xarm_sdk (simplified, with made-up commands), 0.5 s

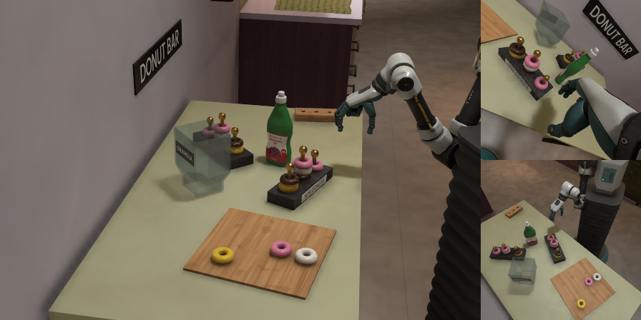R 389 -274 162, 2 -2 -100, 88 -47 2, 71, tips 15 4 124, 24 90 125, 6 90 125, -10 40 66, -21 39 59. Base. Camera 1187 1349 935, -24 -86 -45, -97 26 1
arm.set_servo_cartesian([388.8, -274.1, 162.0, 178.8, 0.4, 61.8])
arm.set_gripper_position(625)
arm.move_thumb(15.0, 3.9, 124.3)
arm.move_index(23.7, 89.6, 125.4)
arm.move_middle(6.3, 89.5, 125.4)
arm.move_ring(-9.8, 40.5, 65.9)
arm.move_little(-21.2, 38.8, 59.3)
base.move(0.0, 0.0, 0.0)

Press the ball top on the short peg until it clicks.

finish()
